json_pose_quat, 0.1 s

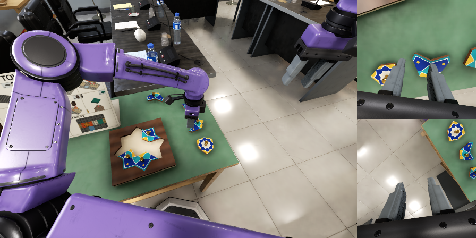R 480 -247 331, 0 0 -100, 0 100 0, 40. L 473 22 84, 0 0 -100, 100 4 0, 40. Base. Camera 122 12 574, 58 10 -81, 18 -98 0
{"right": {"position": [0.480, -0.247, 0.331], "rotation": [0.001, 0.001, -1.000, -0.002], "gripper": 0.040}, "left": {"position": [0.473, 0.022, 0.084], "rotation": [0.000, 0.693, 0.721, 0.000], "gripper": 0.040}, "base": [0.000, 0.000, 0.000]}

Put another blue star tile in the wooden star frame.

{"right": {"position": [0.480, -0.246, 0.331]}, "left": {"position": [0.508, 0.065, 0.082], "rotation": [0.000, 0.542, 0.840, 0.000]}, "base": [0.000, 0.000, -0.001]}
